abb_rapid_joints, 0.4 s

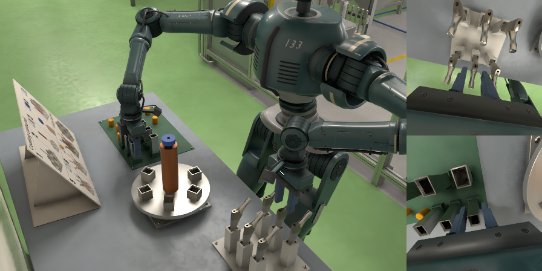R joints 87 52 -114 98 -96 65 54, 448 -277 56, 0 0 -100, 12 99 0, 33. L joints 111 71 -122 133 -94 76 -126, 327 275 168, 1 0 -100, -11 -99 0, 33. Torso joints 459. Base. Camera 945 751 895, -50 -65 -57, -80 60 1
T_ROB_R: MoveAbsJ [86.9,52.4,-113.7,98.3,-96.0,64.6,54.5], vmax, fine, tool0;
T_ROB_R: g_MoveTo 32.9;
T_ROB_L: MoveAbsJ [111.3,71.1,-122.3,132.8,-93.8,76.5,-125.8], vmax, fine, tool0;
T_ROB_L: g_MoveTo 32.8;
Set_torso [459.4];
Set_base [0.0,0.0,0.0];

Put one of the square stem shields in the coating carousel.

T_ROB_R: MoveAbsJ [86.5,52.2,-113.7,97.9,-96.2,64.2,53.9], vmax, fine, tool0;
T_ROB_R: g_MoveTo 0.0;
Set_base [-0.2,0.0,0.0];
